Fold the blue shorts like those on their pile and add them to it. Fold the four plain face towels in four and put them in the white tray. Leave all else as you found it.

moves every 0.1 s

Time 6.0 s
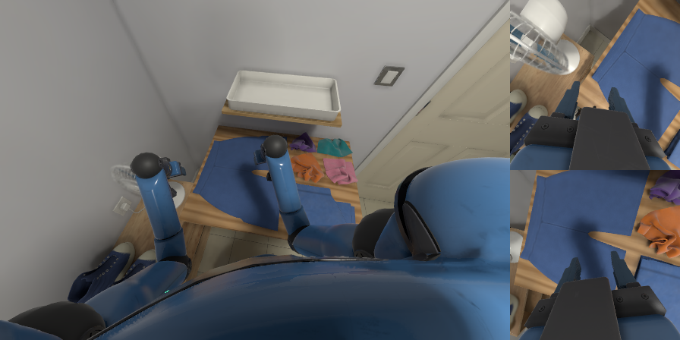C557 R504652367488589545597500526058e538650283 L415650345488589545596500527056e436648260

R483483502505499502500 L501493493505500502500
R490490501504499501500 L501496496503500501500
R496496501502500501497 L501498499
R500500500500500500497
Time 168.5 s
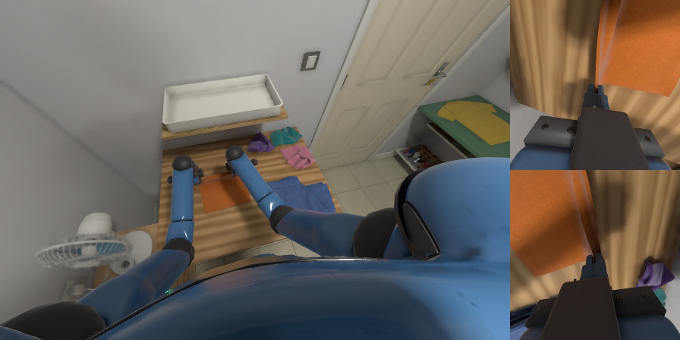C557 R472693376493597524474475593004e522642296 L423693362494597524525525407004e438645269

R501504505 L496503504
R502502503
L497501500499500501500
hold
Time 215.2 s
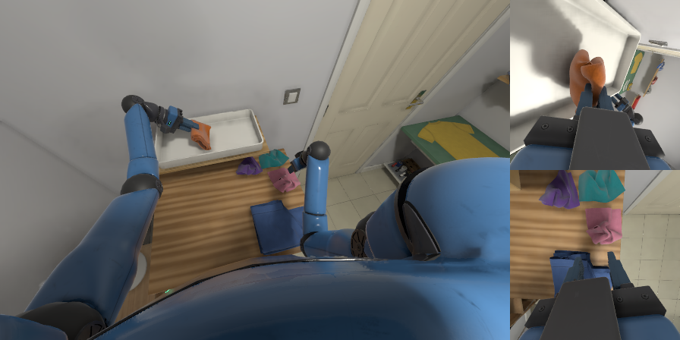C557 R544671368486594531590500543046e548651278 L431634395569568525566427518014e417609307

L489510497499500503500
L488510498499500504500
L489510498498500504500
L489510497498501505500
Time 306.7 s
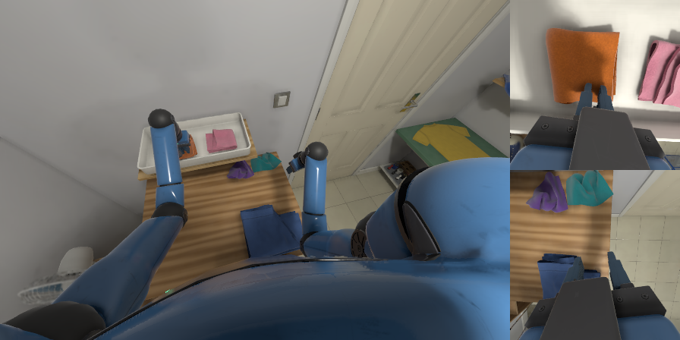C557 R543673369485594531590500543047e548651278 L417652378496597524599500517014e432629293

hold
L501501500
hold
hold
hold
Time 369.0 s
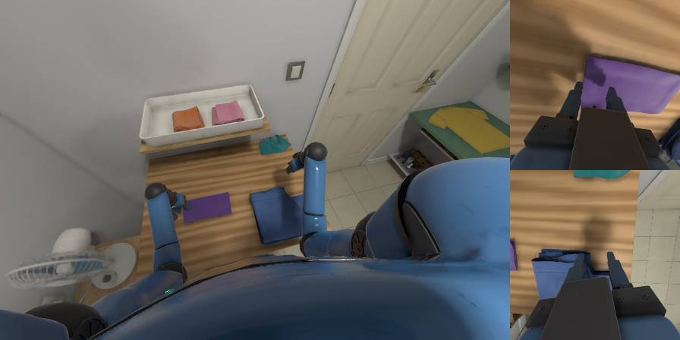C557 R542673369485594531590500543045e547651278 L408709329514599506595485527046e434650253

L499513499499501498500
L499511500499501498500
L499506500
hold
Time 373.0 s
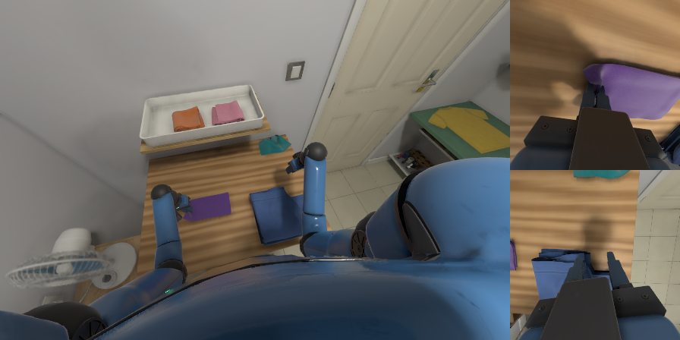C557 R542673369485594531590500543045e547651278 L412715330516599505595483526008e433650255

L500503499500500500497
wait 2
L501501499499500500500
L501499499
L501496500499500501497
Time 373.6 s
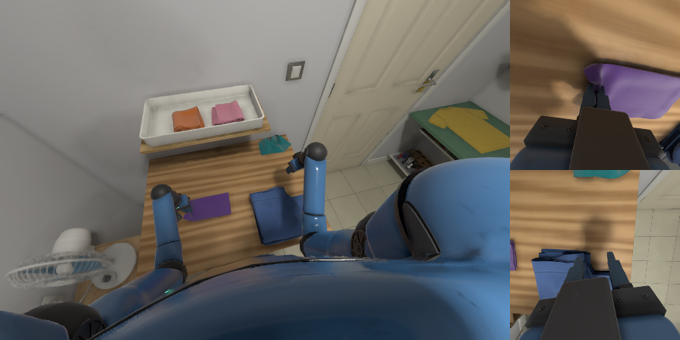C557 R542673369485594531590500543045e548651278 L412715330516599504595483526007e434650254

L501493500
L501490500500500501500
L501489500500500501500
L502488501499500501500
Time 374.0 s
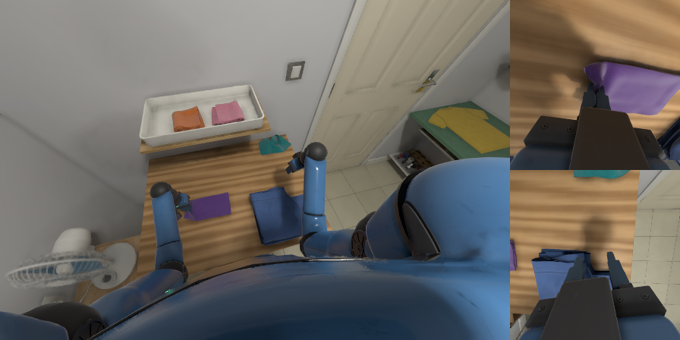C557 R542673369485594531590500543045e547651278 L412710330515599504595485527007e434650254

L503487501499500502500
L504486501500500504500
L505486501500500505500
L508485502500500506500
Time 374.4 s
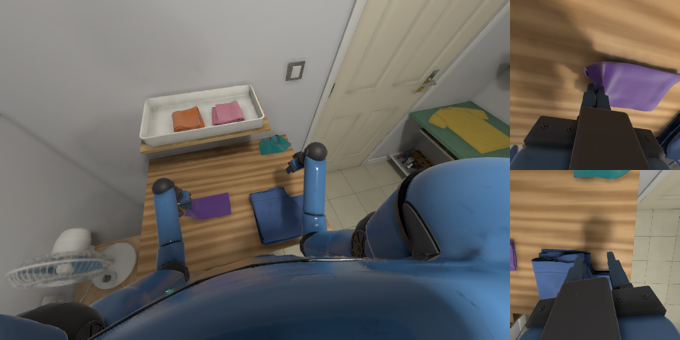C557 R542673369485594531590500543045e548651278 L414704330509600503596491527007e436650253

L508486502500500506500
L506491501500500504500
hold
hold
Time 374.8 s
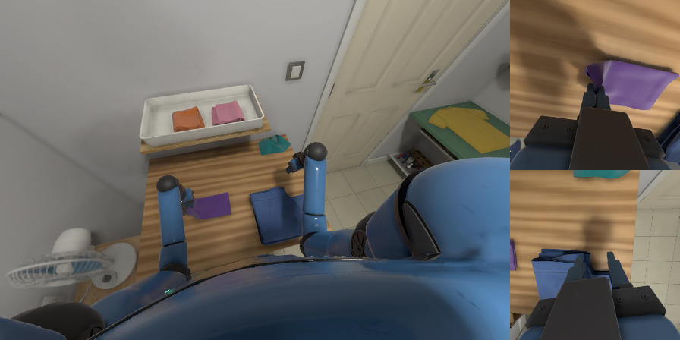C557 R542673369485594531590500543045e547651278 L416701331504600504596496527007e437650253

hold
hold
L505495501500500503500
L510490502500500506500
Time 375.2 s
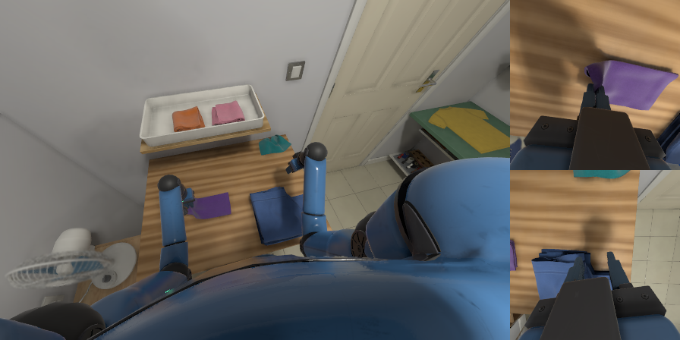C557 R542673369485594531590500543045e548651278 L418700331501600504596498527007e438650253

L513491503500500507500
L513494503500500508500
L512496503500500508500
L512497503499500507500
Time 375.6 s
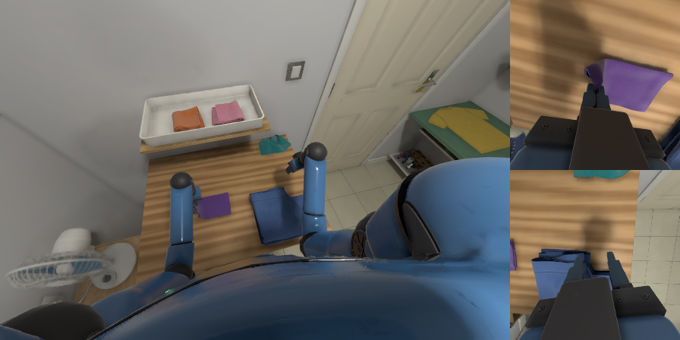C557 R542673369485594531590500543045e547651278 L423697333489599503596509527006e440651252

L513498503499501507500
L514498503500501507500
L514498503500500507500
L514497503500500507500
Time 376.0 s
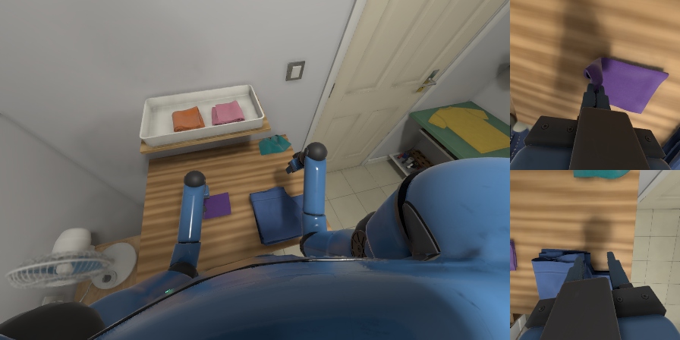C557 R542673369485594531590500543045e547651278 L429696334479598503594520526006e442650253

L513498503499500507500
L512499503499500507500
L511500503499501507500
L510500503499500507497
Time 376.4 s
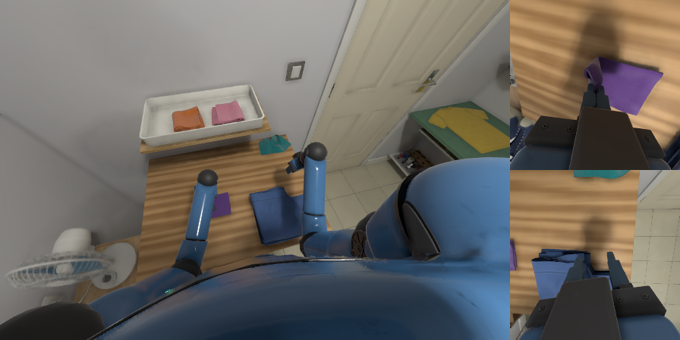C557 R542673369485594531590500543045e548651278 L435696336468595502592530525006e445650255

L510501502498500507500
L510503502498500507500
L510504502498500507500
L509504502498500507500
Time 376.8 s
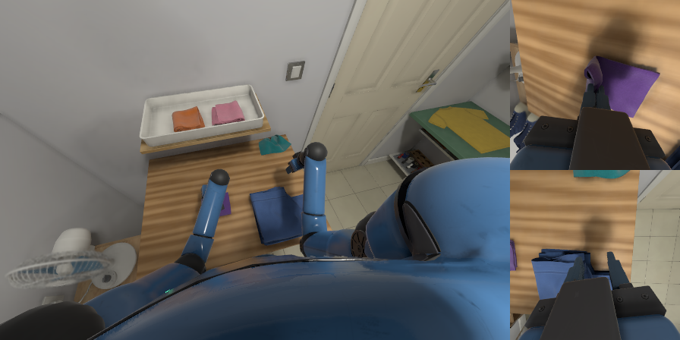C557 R542673369485594531590500543045e547651278 L439698337458591499588541524006e448649259

L509505502498500506500
L509506502498500506500
L509505502499500507500
L509506502499500507500
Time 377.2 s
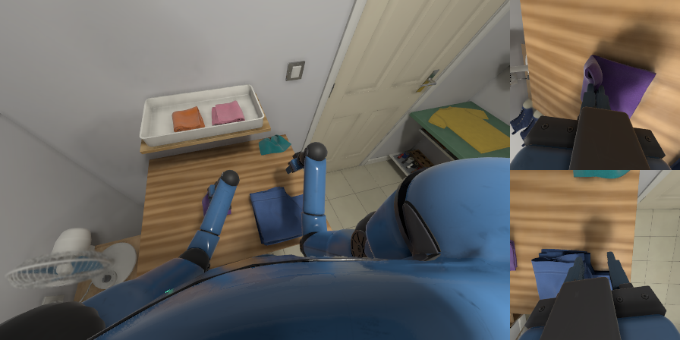C557 R542673369485594531590500543045e548651278 L443700337449586496583550523006e451647263

L509506502498500507500
L508506502497500507500
L509506502497500506500
L509506502497499506500
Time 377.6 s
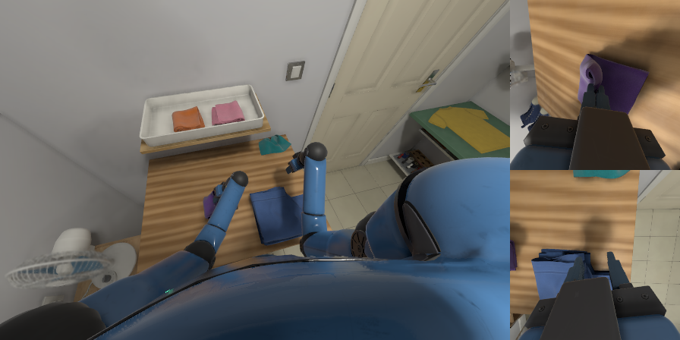C557 R542673369485594531590500543045e547651278 L447703339441580492578559521006e455645268

L508507502498499506500
L508507501498499506500
L508507501497500505500
L506506502498500504500
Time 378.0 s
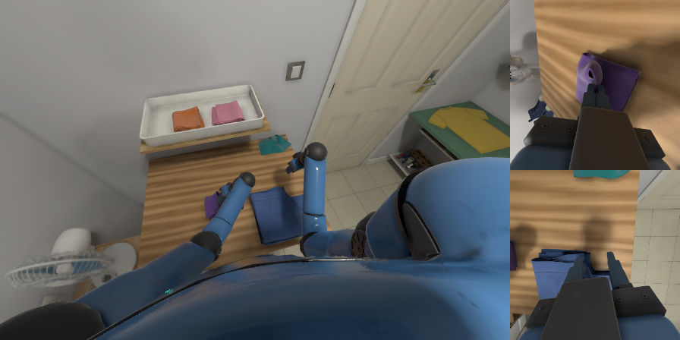C557 R542673369485594531590500543045e547651278 L450706339434575489572566519006e459641274

L505505501498499504500
L505505501498499504500
L505504501499500503500
L504503500499500502500
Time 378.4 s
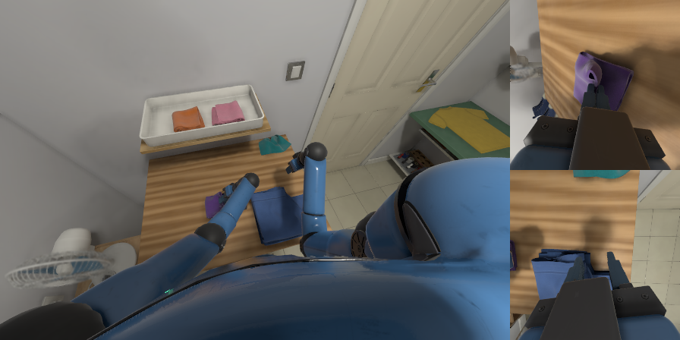C557 R542673368485594531590500543045e547651278 L452709340431571487568570518006e463637279

L503503500499499502500
L502502501499499502500
L501501500
hold
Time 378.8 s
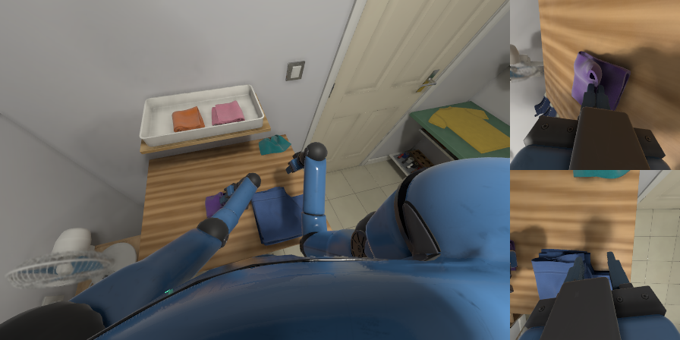C557 R542673368485594531590500543045e547651278 L453710340429569485567572518006e465635283

hold
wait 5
L501500500
L502501500
L503501500
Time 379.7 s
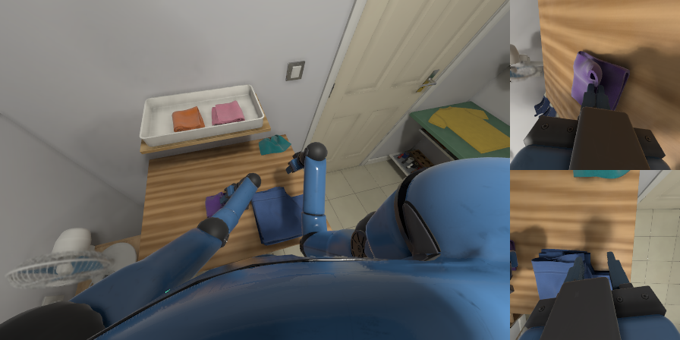C557 R542673369485594531590500543045e548651278 L453710340429569485567572518006e465634283

L503500500500500500511
L501499500
L500497500500500500522
L500497500
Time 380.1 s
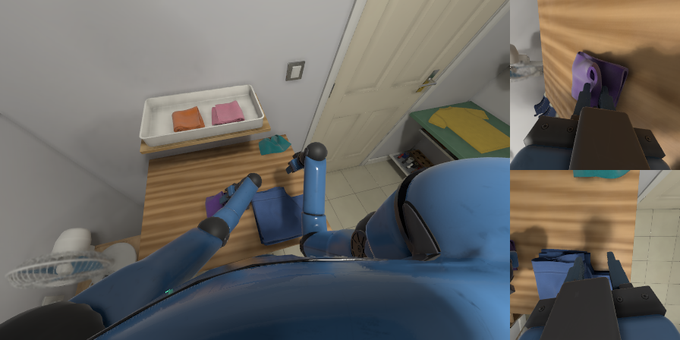C557 R542673369485594531590500543045e547651278 L454710340430569485567572518026e465634283

L500497500
hold
L500499500
L502498500
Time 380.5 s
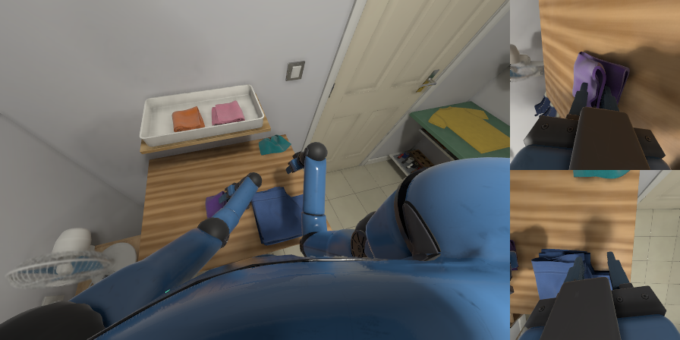C557 R542673369485594531590500543045e547651278 L454709340430569485567572518028e465634283

L505496501
L509493502500500500503
L511490502500500500504
L510488501
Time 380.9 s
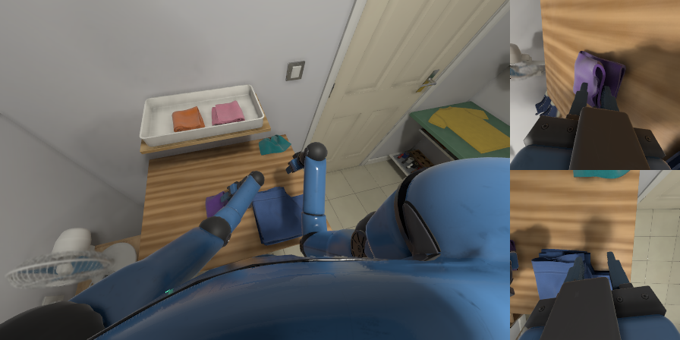C557 R542673369485594531590500543045e548651278 L457706341429569485567572518028e467633284

L507487501501500499511
L504486502503501494500
L502485502506502489508
L500485501507503487500
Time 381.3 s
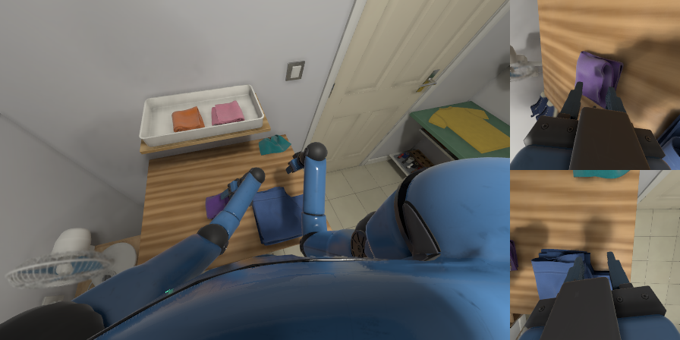C557 R542673368485594531590500543045e547651277 L460700342436576490573565521046e464638277

L499486500508503486505
L499492500507502486500
L500499500504501486504
L500503501502500486500
